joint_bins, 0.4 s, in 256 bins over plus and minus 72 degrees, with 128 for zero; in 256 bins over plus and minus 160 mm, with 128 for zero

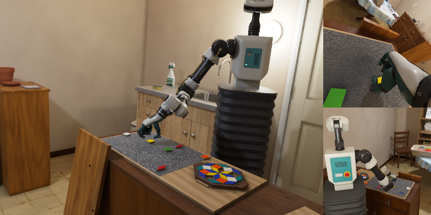R joints -9 32 94 -5 -79 84, 344 -512 48, 1 1 -100, 24 -97 0, 27, tips 16 18 106, 16 76 108, 7 43 74, -10 40 66, -21 39 60. Torso joints 447. Base. Camera 1597 -288 496, -97 -13 -21, -15 99 7

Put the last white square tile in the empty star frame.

117 152 119 154 122 168 72 128 128 128 128 128 128 128 128 128 128 128 128 128 128 128 128 128 128 128
